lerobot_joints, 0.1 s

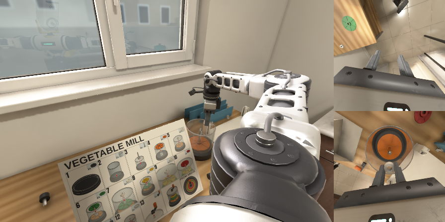R joints 85 105 -96 66 -84 80 -54, 203 -710 977, 0 0 -100, 25 -97 0, 25. L joints 94 63 -70 121 104 -109 91, 351 250 1138, 0 0 -100, -50 87 0, 49. Torso joints 476. Base. Head -62 29. Camera 83 -80 1376, 41 -77 -49, -88 -47 0
{"right_j1.pos": 84.9, "right_j2.pos": 104.5, "right_j3.pos": -96.3, "right_j4.pos": 66.0, "right_j5.pos": -84.1, "right_j6.pos": 80.2, "right_j7.pos": -53.6, "right_grip.pos": 23, "left_j1.pos": 94.3, "left_j2.pos": 62.6, "left_j3.pos": -70.1, "left_j4.pos": 121.0, "left_j5.pos": 104.4, "left_j6.pos": -109.0, "left_j7.pos": 91.2, "left_grip.pos": 44, "t1.pos": 476.3, "forward.pos": 0.0, "left.pos": 0.0, "turn_left.pos": 0.0, "pan.pos": -62.1, "tilt.pos": 29.2}

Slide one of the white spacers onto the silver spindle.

{"right_j1.pos": 84.6, "right_j2.pos": 104.0, "right_j3.pos": -97.8, "right_j4.pos": 63.6, "right_j5.pos": -83.0, "right_j6.pos": 78.8, "right_j7.pos": -55.7, "right_grip.pos": 1, "left_j1.pos": 94.3, "left_j2.pos": 62.6, "left_j3.pos": -70.1, "left_j4.pos": 120.9, "left_j5.pos": 104.3, "left_j6.pos": -109.1, "left_j7.pos": 91.2, "left_grip.pos": 44, "t1.pos": 476.3, "forward.pos": 0.0, "left.pos": 0.0, "turn_left.pos": 0.0, "pan.pos": -62.0, "tilt.pos": 29.2}
